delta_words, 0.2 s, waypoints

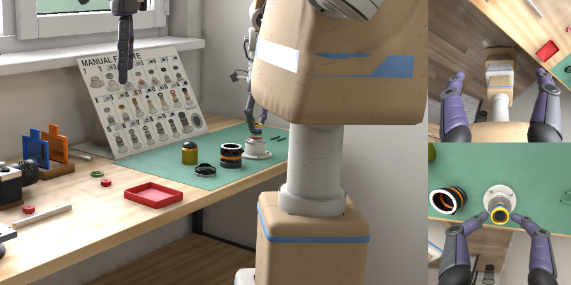R 133 449 1861, 0 100 0, 50 0 86, 41, tips 0 -29 146, 0 29 146. L -150 195 1186, 0 100 0, -5 0 100, 126, tips 0 75 146, 0 -74 147. Base. Camera 546, 1 26 96, 100 -3 0

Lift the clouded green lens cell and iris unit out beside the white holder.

R down 18 away 1 tipaway 0 open 1t500500500i500500500 L right 0
